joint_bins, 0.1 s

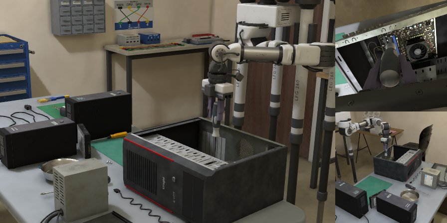R joints -84 94 85 124 83 91 145, 608 144 237, 0 -1 -100, 10 99 -1, 31. Torso joints 675. Base. Camera 1837 1256 731, -64 -71 -28, -75 67 1

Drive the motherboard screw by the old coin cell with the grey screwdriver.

127 130 129 128 127 126 85 50 128 128 128 128
